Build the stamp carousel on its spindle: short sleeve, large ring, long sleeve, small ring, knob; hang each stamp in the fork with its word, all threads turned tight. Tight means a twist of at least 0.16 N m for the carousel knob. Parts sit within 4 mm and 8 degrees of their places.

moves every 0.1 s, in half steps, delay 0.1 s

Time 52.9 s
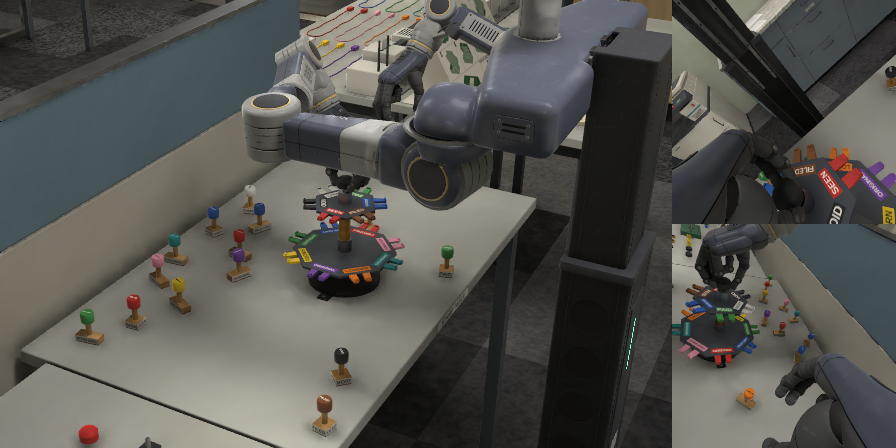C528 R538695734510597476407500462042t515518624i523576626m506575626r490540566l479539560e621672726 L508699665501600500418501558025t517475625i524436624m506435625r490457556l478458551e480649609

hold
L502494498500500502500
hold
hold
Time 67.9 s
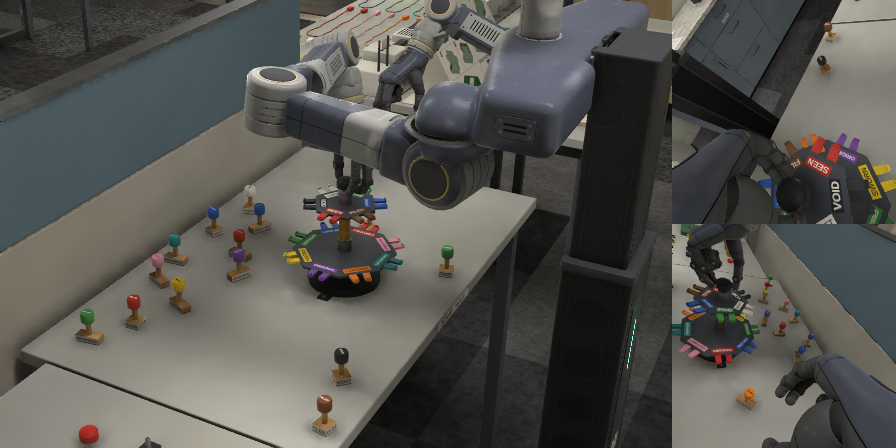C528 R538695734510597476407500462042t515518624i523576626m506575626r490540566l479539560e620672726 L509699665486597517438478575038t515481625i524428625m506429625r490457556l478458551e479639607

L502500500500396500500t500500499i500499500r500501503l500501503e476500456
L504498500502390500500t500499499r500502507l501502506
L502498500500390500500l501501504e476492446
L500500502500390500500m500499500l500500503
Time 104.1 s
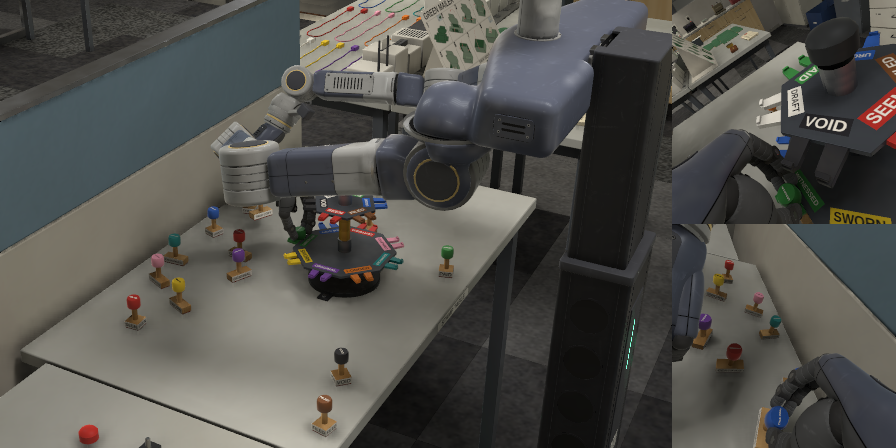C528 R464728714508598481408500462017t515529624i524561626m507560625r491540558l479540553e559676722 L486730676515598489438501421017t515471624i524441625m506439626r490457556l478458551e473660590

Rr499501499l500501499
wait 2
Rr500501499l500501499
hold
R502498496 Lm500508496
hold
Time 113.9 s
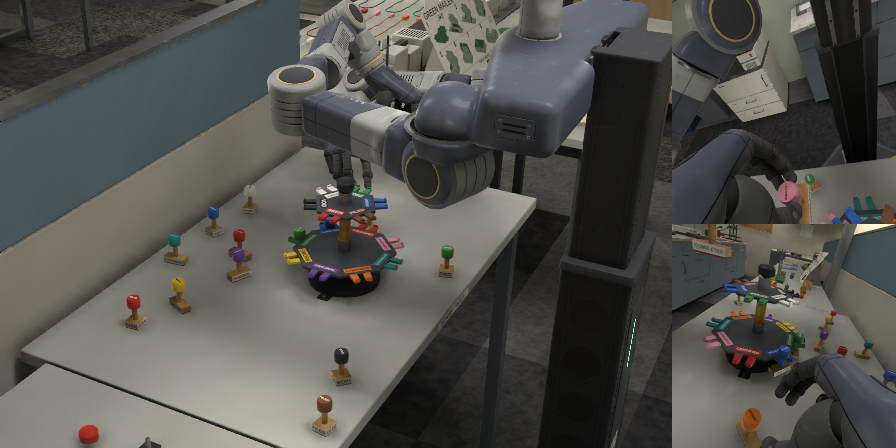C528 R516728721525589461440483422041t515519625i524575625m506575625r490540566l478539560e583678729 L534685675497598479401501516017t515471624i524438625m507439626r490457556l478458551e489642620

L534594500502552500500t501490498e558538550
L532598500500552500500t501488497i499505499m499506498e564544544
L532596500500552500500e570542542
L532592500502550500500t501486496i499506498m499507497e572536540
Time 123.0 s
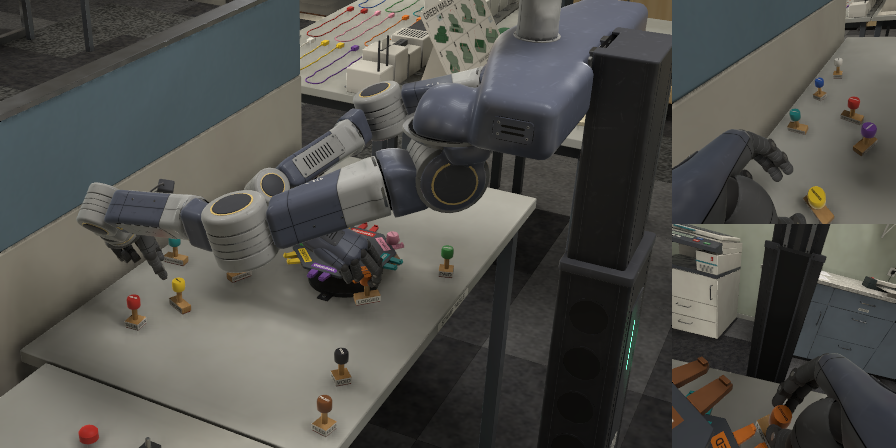C528 R517729632538589524577483439017t515531625i523563625m506563625r490543556l478542551e526673687 L425727634538591515538500407041t515481625i524426625m506425626r490460566l479461560e472665554

Rt499513496 L504498502500500502500
hold
hold
L504498500
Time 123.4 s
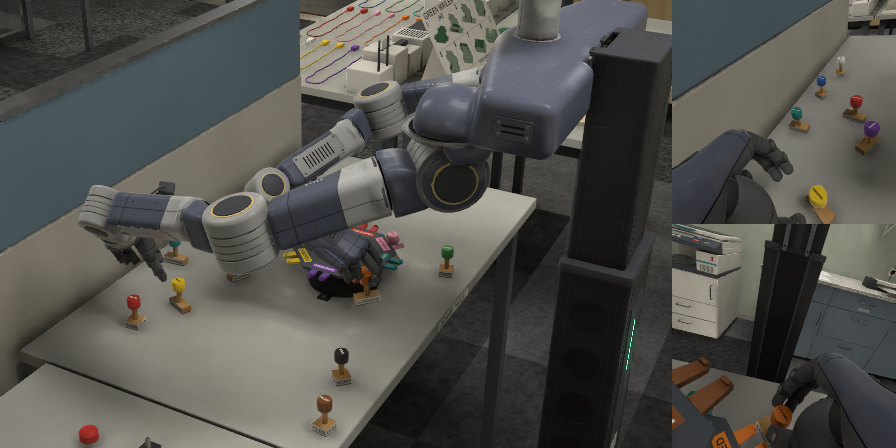C528 R517729632538589524577484439017t514531624i523563625m506564625r490543556l478542551e526673687 L424727634537591516538500408041t515481625i524426625m506425626r490460566l479461560e472666553

R502500500
L504498502
L506498504
L506498504
hold
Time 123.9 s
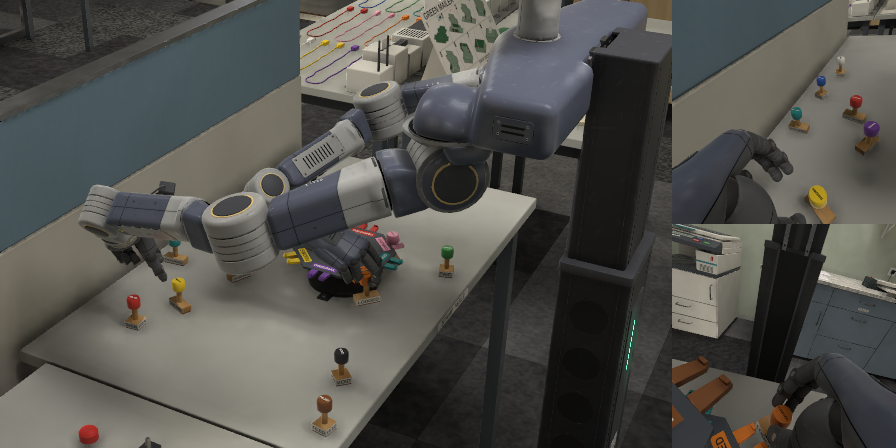C528 R517730632538589524577484439017t514531624i523563625m506564625r490543556l478542551e526673687 L425727634537591516538500408041t515481625i524426625m506425626r490460566l479461560e472666553

hold
R500498512498502502500 L520518506t500494500i500505500m500506500
R498498524498502504500 L534538512
R496498530 L536542514t500494500i500505500m500506500
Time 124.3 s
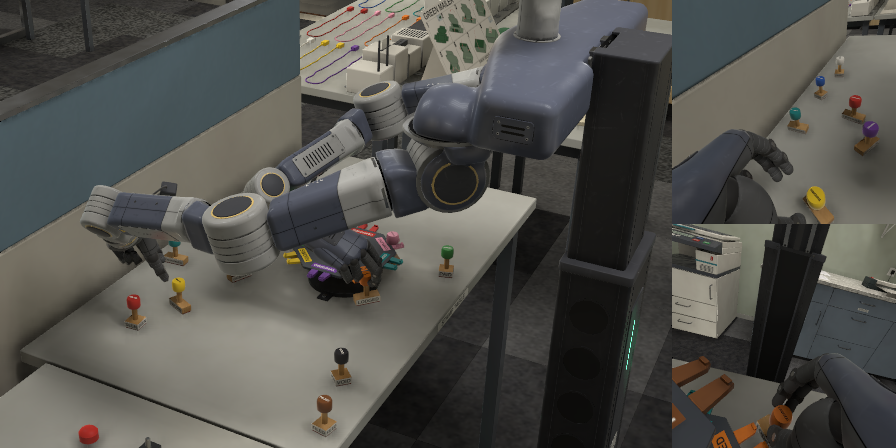C528 R517729633537590523577484439017t514531624i523563625m506564625r490543556l478542551e526673688 L426729635537591515538500407039t515480625i524427625m506426626r490460566l479461560e472667553

R496500530 L532536514t500495500i500505500m500506500
R496502528 L520520508t500495500i500505500m500506500
R496502524 Lt500495500i500505500m500506500
R498504516 Lt500495500i500505500m500506500
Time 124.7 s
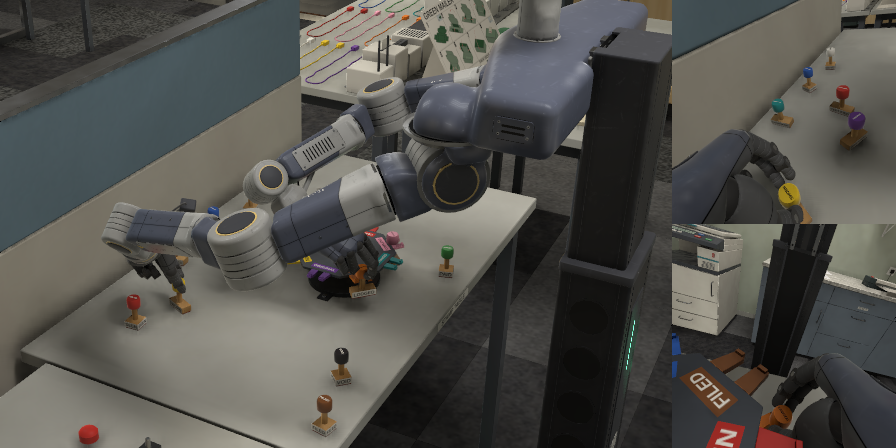C528 R516730639536590523577484438017t514531624i523563625m506564625r490543556l478542551e528672692 L432737637538591515538500407023t515473625i524434625m506435626r490460566l479461560e474671552

R500506510 Lt500500499i500505500m500501499
Rt501512496 Li500506500
R502500502 Lt500493498i500501499m500504498
Re498492500 Lt501487497i499502498m500507498r500499498l500499498
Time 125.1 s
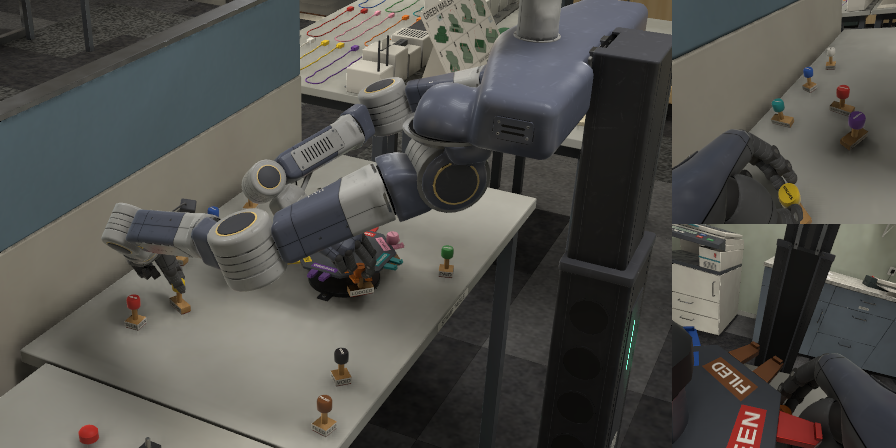C528 R515731642537590523577484438017t514531624i523563625m506564625r490543556l478542551e528673692 L432736637537591515538500407020t515473624i524439626m506437626r490460566l479461560e474671552

Lt501487497r500500497l501500497
Lt501489498i499504499r500500497l501499497
L504496502m500507498r500500497l501499497
L504478500r500500497
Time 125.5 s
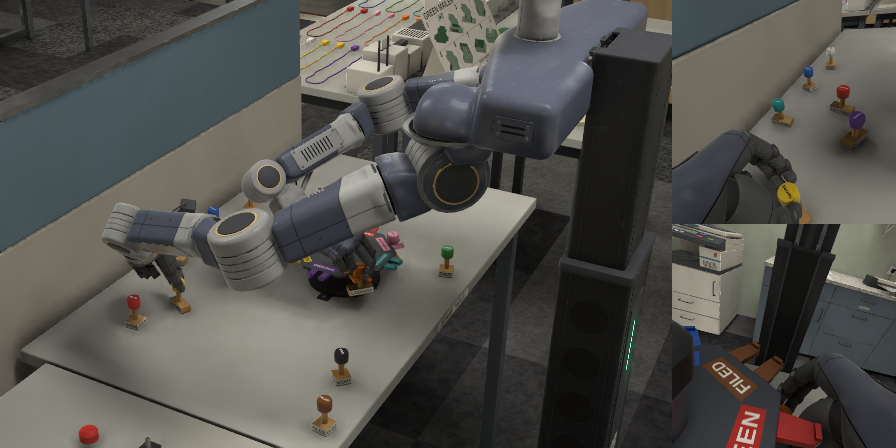C528 R515731642536590523577484438017t515531624i523563625m506564625r490543556l478542551e528672692 L432736637537591516538500408017t515470624i524438625m506437626r490460563l479461557e474671552

L504460500t501489497r500500497l500500498e494474492
L502452500t501488497m499508497r500500497l500500498e492470494
L502458500i499505499l500500498e494476496
L504472502r500499497l500499498
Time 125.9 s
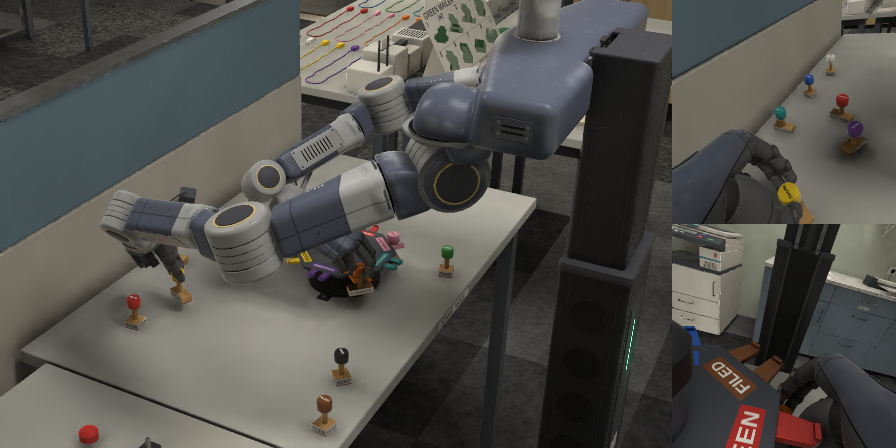C528 R515731642537590523577484438017t515531624i523563625m506564625r490543556l478542551e528672692 L432730637537592515538500408017t516470625i524438625m506438626r490460559l479460554e473667550

Ll500499498
hold
Lt500487497r500499499l500499499
Li499505498
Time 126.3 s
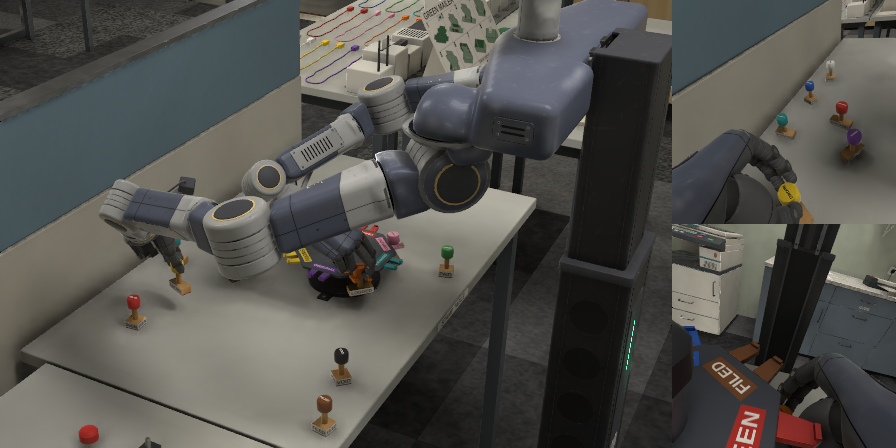C528 R515731642537590523577484438017t515531624i523563625m506564625r490543556l478542551e528672692 L432726637537591515538500408017t516470625i523438626m506438626r490459557l478459552e473665549

Lt500487496m500508496r499498499
R504500502
R504500504 Lt500486496i500506498m500509496
R504500504
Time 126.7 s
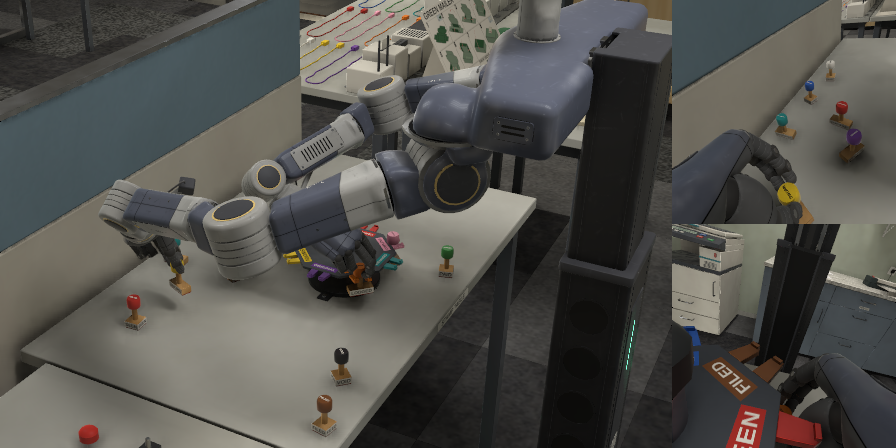C528 R515731642537590523577484438017t515531624i523563625m506564625r490543556l478542551e528672692 L432727637537591515538500408017t515470625i523438625m506438626r490457556l478458551e473665549

hold
hold
R504498500t501510498m500494498
R504496500t500504499i500498499m500498499
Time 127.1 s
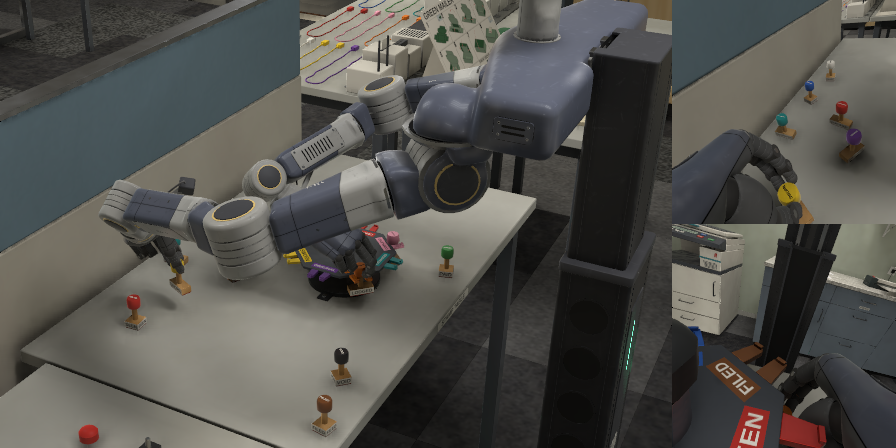C528 R515731642537590523577484438017t515531624i523563625m506564625r490543556l478542551e528672693 L432727637537591516538500408017t515470625i524439625m506438625r490457556l478458551e473665549

R502494502t500499500i500501500m500501500
R500490500t500498500i500502500m500502500
R492478492t500497500i500504500m500503500
R482466484500502502500t500497500i500505500m500504500
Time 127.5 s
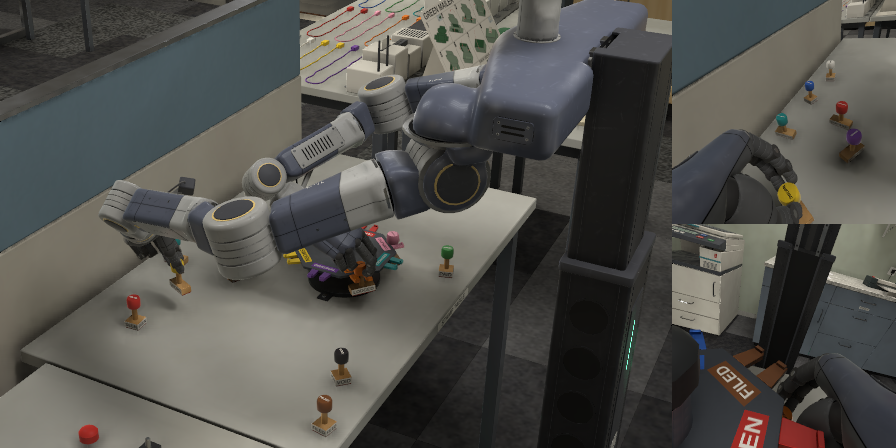C528 R515730642537590523577484438021t515529624i523564625m506565625r490543556l478542551e528672693 L432727637537591515538500408017t515470625i524439625m506438625r490457556l478458551e473665549

R472464478500508502500t500491500i500509501m500509500r500499502l500500502
R464468474500516500500r500498506l500499504
R454482472502528500500i500505500r500499504l501497504e486488472
R448496472502536502500m501501500l501498505e488490474
